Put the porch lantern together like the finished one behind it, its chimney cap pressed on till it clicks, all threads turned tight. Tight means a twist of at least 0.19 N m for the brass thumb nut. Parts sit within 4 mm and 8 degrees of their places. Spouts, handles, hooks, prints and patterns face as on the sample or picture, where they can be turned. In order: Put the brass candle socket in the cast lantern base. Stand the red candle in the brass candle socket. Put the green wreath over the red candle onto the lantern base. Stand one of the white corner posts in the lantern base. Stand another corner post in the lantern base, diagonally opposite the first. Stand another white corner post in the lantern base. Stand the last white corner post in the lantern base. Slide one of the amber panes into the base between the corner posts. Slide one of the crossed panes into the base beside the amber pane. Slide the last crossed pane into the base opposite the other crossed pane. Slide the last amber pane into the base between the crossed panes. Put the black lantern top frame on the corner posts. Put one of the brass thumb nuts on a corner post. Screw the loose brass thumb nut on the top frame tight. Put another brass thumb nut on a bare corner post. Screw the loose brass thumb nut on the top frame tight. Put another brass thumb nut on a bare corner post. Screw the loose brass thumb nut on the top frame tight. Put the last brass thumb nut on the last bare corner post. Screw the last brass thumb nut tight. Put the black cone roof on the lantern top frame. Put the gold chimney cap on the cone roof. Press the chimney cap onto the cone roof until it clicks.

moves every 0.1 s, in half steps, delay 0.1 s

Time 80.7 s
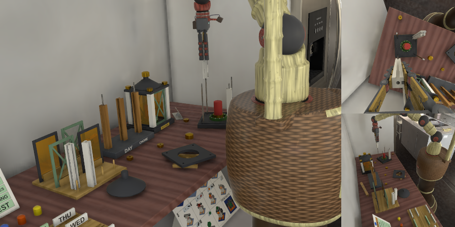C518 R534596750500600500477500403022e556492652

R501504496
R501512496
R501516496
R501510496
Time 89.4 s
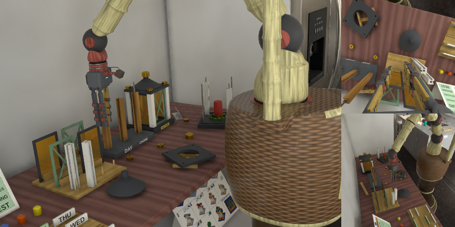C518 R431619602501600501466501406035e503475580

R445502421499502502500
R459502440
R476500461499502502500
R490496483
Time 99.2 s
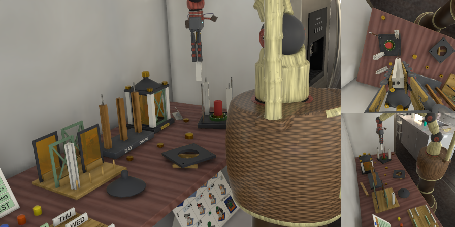C518 R524591721500600500476500403022e553472632

hold
hold
hold
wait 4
R508498496
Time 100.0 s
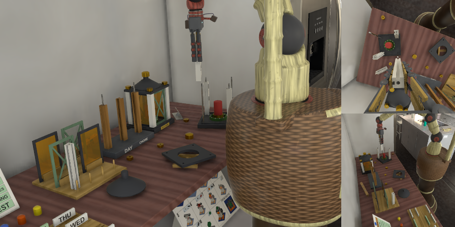C518 R524591721500600500476500403022e553472632

R513502495
R515506496
R512508496
R506508495
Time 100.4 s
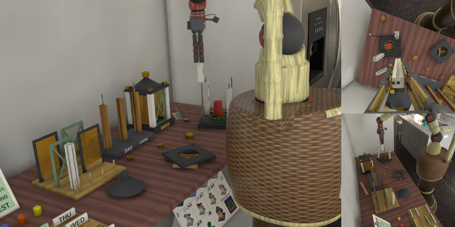C518 R527593721500600500476500403022e554472632

R502506494
R501504496
R501504496
R501502498
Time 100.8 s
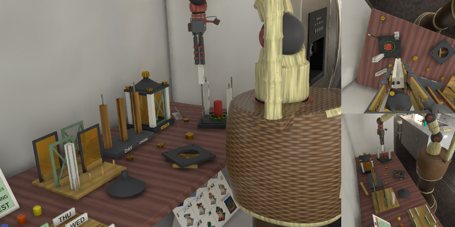C518 R527595721500600500476500403022e554473632

R501502498
hold
R501498496
hold
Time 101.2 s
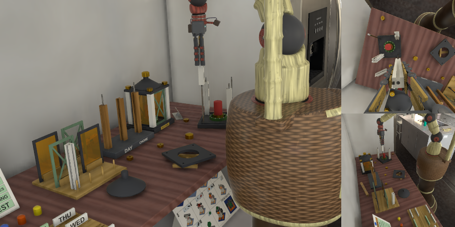C518 R527596721500600499476499403022e554473633

hold
R501504496
R501514496
R499516497
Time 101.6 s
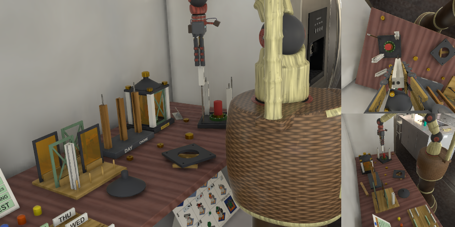C518 R527597721500600500476500403022e554474633

R499510497
hold
R501498496
hold
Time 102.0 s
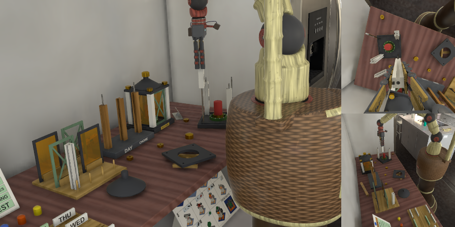C518 R527600721500600500476500403022e554475634

hold
R499512497
R499532497
R501552496
R501564498
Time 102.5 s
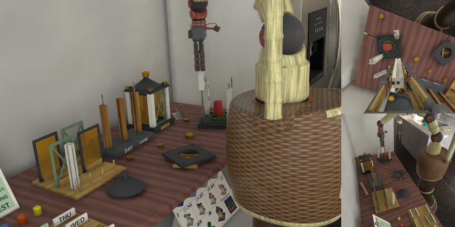C518 R527603721500600500476499403022e553477635

R502576497
R501578496
R501578496
R499578497
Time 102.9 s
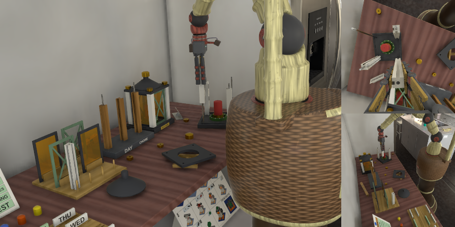C518 R527620721500600499476499403022e552485641

R499574497
R499564497
R502544497
R502528497
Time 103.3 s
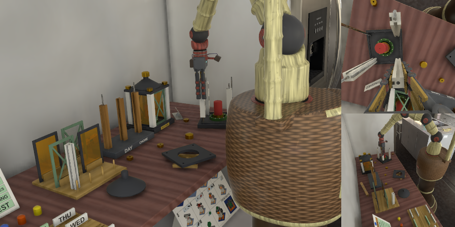C518 R527637721500600499476499403022e550495647

R502520497
R499514497
R499506497
hold
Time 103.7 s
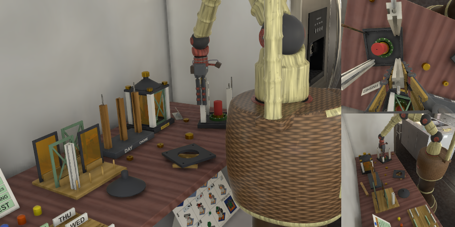C518 R527643721500600500476500403022e549499648

hold
R499500497500498500513
hold
hold
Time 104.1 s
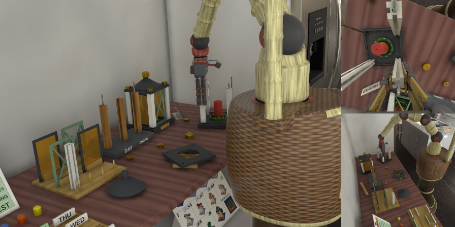C518 R527643721500600500477499403022e549499649

hold
hold
hold
hold
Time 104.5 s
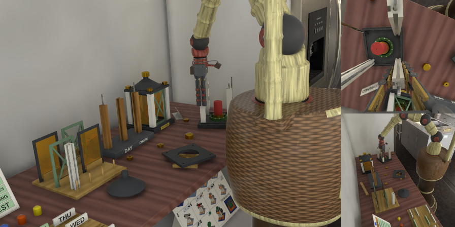C518 R527643721500600499477499403032e549499649

hold
hold
hold
hold
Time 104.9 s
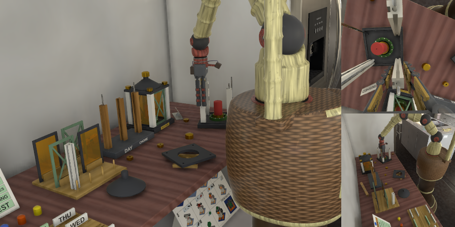C518 R527643721500600500477499403035e549499649

R501478498
R502456497
R501430496
R502416494
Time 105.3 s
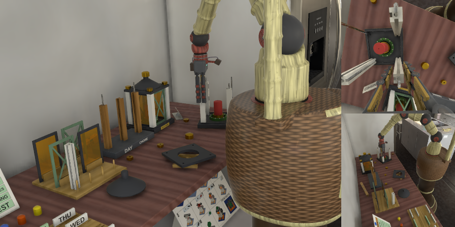C518 R527637721500600500477500403035e550496647

R501406496
R499408494
R487412484500502500500
R471420468
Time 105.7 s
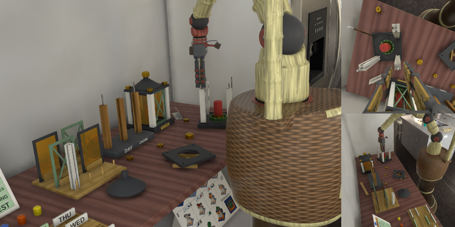C518 R527618720500600500477500403035e552485641

R450448441498502499500
R435480421498504499500
R428500414
R427500416500502500500
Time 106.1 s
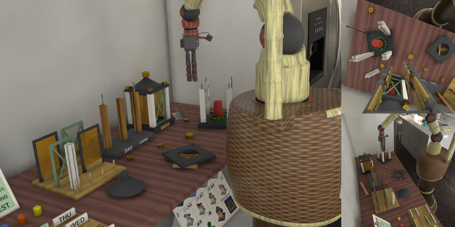C518 R515610707500600500475500403035e548476631

R429502417499504502500
R430504415499504502500
R430504415499504502500
R428502414
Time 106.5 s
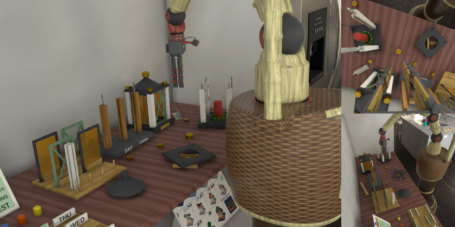C518 R500611689500600500472501404035e541472622

R428502414499504502500
R427504416
R427506416497504501500
R429504417
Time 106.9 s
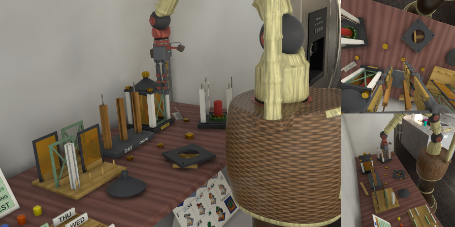C518 R484613671500600501470501405035e533470613

R430502415499504502500
R430502415
R429504417499504502500
R428504418
